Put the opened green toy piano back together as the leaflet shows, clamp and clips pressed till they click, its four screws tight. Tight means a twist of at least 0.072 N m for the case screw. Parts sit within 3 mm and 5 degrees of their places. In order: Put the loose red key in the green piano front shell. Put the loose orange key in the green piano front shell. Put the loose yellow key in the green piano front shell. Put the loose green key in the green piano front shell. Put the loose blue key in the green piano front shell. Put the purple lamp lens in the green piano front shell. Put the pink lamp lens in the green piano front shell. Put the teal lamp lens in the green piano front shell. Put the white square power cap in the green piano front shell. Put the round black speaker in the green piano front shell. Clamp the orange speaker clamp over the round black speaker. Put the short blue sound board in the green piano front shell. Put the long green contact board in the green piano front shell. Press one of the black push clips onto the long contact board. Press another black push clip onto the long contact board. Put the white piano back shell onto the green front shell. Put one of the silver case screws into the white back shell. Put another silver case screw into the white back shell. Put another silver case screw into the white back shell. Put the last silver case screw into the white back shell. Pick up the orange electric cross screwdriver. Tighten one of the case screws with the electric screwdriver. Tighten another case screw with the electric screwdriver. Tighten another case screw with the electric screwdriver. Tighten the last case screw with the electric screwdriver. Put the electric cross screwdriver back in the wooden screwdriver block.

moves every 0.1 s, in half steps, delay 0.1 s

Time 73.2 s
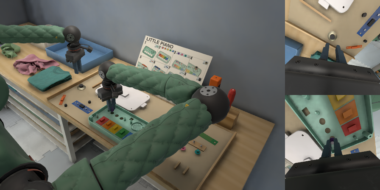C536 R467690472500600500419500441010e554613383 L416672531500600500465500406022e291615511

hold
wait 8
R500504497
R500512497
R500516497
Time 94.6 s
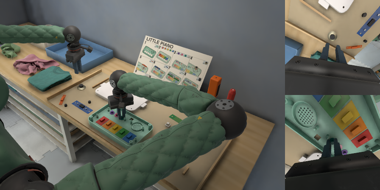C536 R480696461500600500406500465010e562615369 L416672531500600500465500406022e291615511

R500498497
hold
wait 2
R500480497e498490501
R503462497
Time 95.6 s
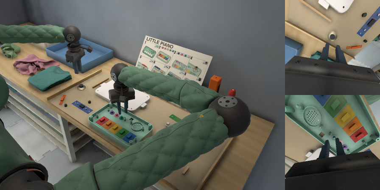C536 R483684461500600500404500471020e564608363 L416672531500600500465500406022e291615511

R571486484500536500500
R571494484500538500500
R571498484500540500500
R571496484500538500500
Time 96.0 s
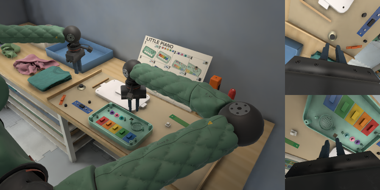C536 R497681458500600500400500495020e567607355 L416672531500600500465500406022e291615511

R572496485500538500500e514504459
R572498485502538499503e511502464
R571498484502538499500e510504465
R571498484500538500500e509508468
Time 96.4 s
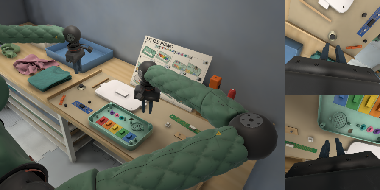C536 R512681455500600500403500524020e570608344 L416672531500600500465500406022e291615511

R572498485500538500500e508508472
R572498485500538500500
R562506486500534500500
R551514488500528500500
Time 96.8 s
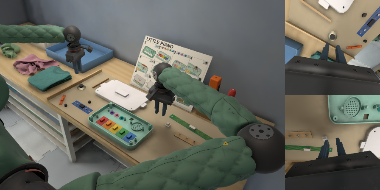C536 R528682452500600500414500550023e572608335 L416672531500600500465500406022e291615511

R532522491502516499500
R516524494502508499500
R505514496
hold
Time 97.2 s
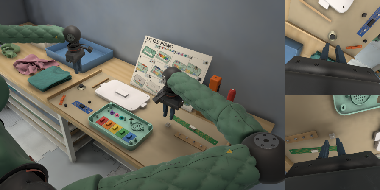C536 R535686451500600501422500562023e573611331 L416672531500600500465500406022e291615511

R499498498
hold
hold
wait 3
R500510497
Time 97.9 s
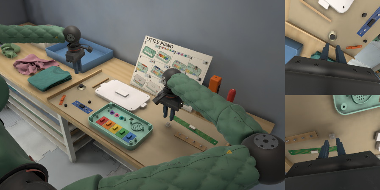C536 R535687451500600501422500562023e573612332 L416672531500600500465500406022e291615511

R500524497e499510517
R502534496500502500500
R502534499
R500528497
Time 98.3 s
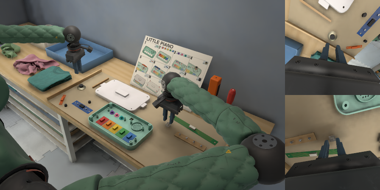C536 R535693451500600500422500563023e574613332 L416672531500600500465500406022e291615511

R500518497500500500500
R500508497
hold
R500498497500500500477
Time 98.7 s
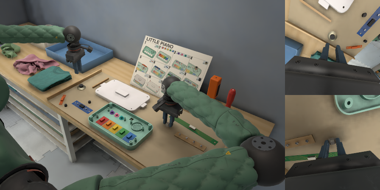C536 R535697451500600500422500563023e574615333 L416672531500600500465500406022e291615511

hold
hold
hold
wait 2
R500482497
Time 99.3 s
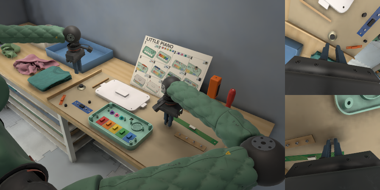C536 R535697451500600500422500563011e574615333 L416672531500600500465500406022e291615511

R499464498
R496444498
R489432499e492472509
R467436505e490468519
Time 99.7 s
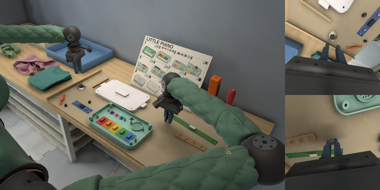C536 R535690451500600500422500563011e574613332 L416672531500600500465500406022e291615511

R443450510e487474537
R420470514e486484551
R402488518e484490564
R398498519e481492572
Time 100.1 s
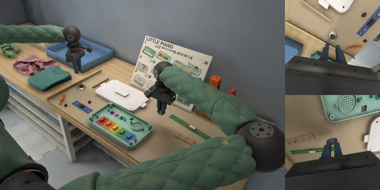C536 R524680453500600500422500563011e571606337 L416672531500600500465500406022e291615511

R399498518e479494571
R402502516e478498572
R410512515e476502571
R433530511
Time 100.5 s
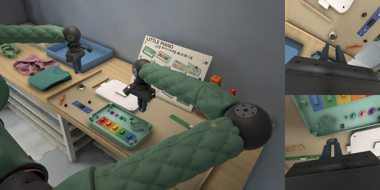C536 R502680458501600500422500563011e567603351 L416672531500600500465500406022e291615511

R460546506
R483544502501502502500
R496530498
R500514497
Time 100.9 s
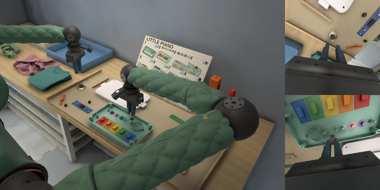C536 R492689460500600500423500563011e564606360 L416672531500600500465500406022e291615511

R499502496
hold
hold
hold
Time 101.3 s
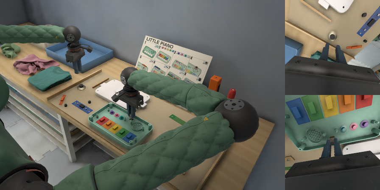C536 R492691460500600500423500563011e565608360 L416672531500600500465500406022e291615511

hold
hold
R500504497
R500512497
R500516497
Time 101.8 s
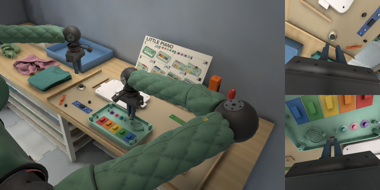C536 R492692460500600500423500563011e565608360 L416672531500600500465500406022e291615511

R502514499
R500512497
R499510498
R499510498
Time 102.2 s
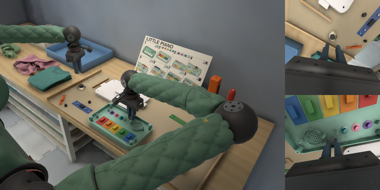C536 R492695460500600500423500563011e565610361 L416672531500600500465500406022e291615511

hold
hold
R500498497500498500510
R500498497500498500509e497500508
R500498497500500500500
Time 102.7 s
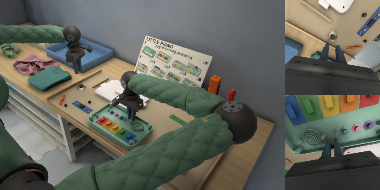C536 R492696460500600500422500563017e565611361 L416672531500600500465500406022e291615511

R500498497
hold
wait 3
R500480497 L500500497500504500509
R500460497 L500506497500508500516
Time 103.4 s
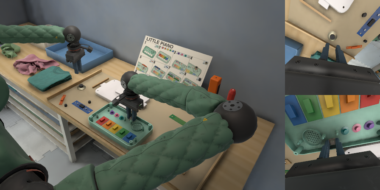C536 R492696460500600500422500563020e565610361 L416672531500600500465500406022e291615511

R505436496500502500500 L500524497500508500500
R513426491500506500500e500470482 L500542497500506500500
R539432477500516500500e509472458 L500550497500504500500
R566448464500526500500e517482437 L500550497
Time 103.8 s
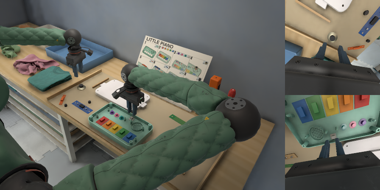C536 R493685459500600500424500564020e565605358 L416678531500600500460500408038e291617511

R587470454500532500500e524498424 L499538496
R596482449500536500500e523504419 L500522497
R602488446500538500500e522508415 L499508498
R600488448500538500500e517510422
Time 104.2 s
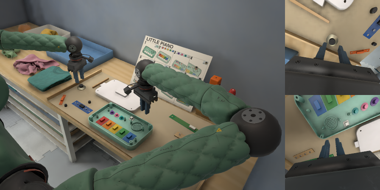C536 R511677450500600500440500580020e569602340 L416687530500600500459500409038e291619512

R599488446499540498500e516510420
R599488446499540498500e513512426
R600488448500538500500e510514426
R602490446500538500500e506514431
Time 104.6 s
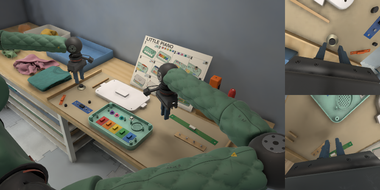C536 R532675439500600500466500594020e573603321 L416687531500600500459500409038e291619512

R603490445500540500500e503514434
R599488449500538500500e502512441
R591488453499536498500e501512452
R581490456499532498500e500510460
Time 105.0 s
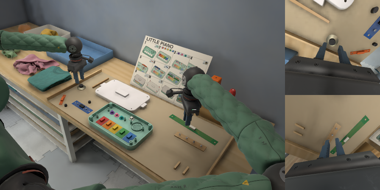C536 R554673428499600500495500600020e573605304 L416687530500600500459500409038e291619512

R561492466500524497500
R537494479502514499500
R519494489
hold
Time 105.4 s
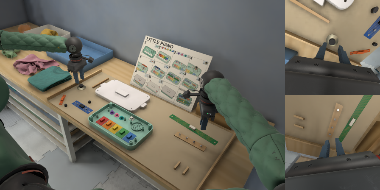C536 R568672421500600500513500599020e573607295 L416687530500600500459500409038e291619512

hold
hold
R499498498
hold
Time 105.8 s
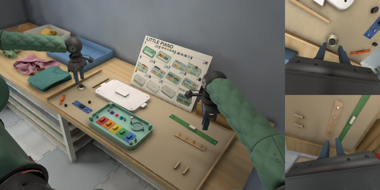C536 R568672421500600500513500599020e573607294 L416687531500600500459500409038e291619512

L502496496
L503496495
hold
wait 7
L499508498
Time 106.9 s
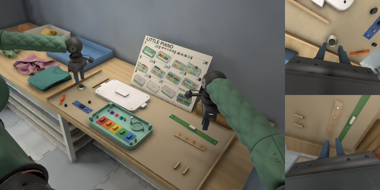C536 R568672421500600500513500599020e573607295 L416687530500600500459500409038e291619512

L500522500
L500530500
L500532500
L499526498
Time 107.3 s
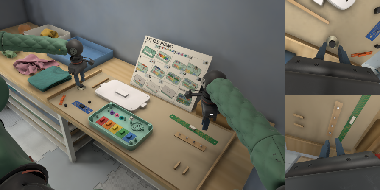C536 R568672421500600500513500599020e573607295 L416691530500600500459500409038e292620512

L499518498
L500506497
hold
hold
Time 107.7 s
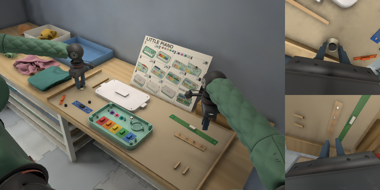C536 R568672421500600500513500599020e573607295 L416696531500600500459500409038e292622513

L499496498500500500462
hold
hold
hold
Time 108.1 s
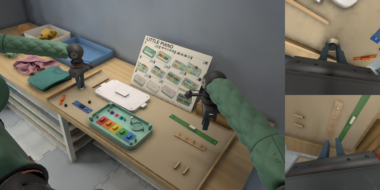C536 R568672421500600500513500599020e573607295 L416696531500600500459500409023e292622513

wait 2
L500482497e511484504
L500464497e510480502
L503442495
L509430489
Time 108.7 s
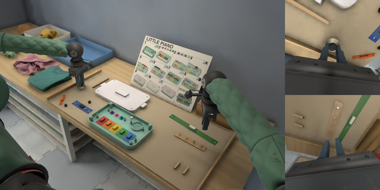C536 R568672421500600500513500599020e573607295 L416693531500600500459500409023e292620512

L526434472
L545452451
L560472435e568464523
L572488424e583458526
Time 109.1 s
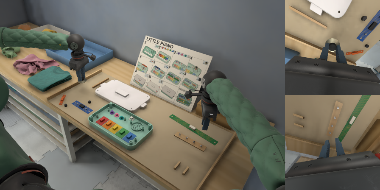C536 R568672421500600500513500599020e573607295 L422681525500600500459500409023e296615513

L577496421
L574498420
L572498422e593470522
L572496422e601468519
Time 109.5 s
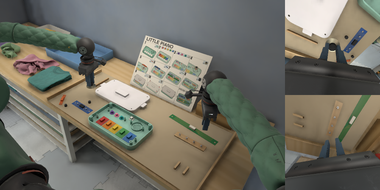C536 R569672421500600500513500599020e573607295 L438680509500600500459500409023e312608518

L571496423e601472516
L572498422e607478514
L574498423e608476509
L574496423e612476504
